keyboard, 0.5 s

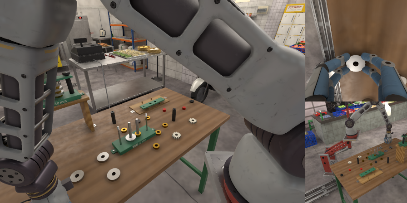R -265 502 214, 1 100 1, -64 0 77, 26, tips 19 -21 145, 18 20 145, -18 22 146, -18 -24 146. Base. Camera 516, -1 49 87, 100 2 0

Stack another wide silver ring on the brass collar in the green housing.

> d20 r51 w37 x14 thumb -1 -5 2 index 0 7 3 middle 0 6 4 ring 0 -6 2
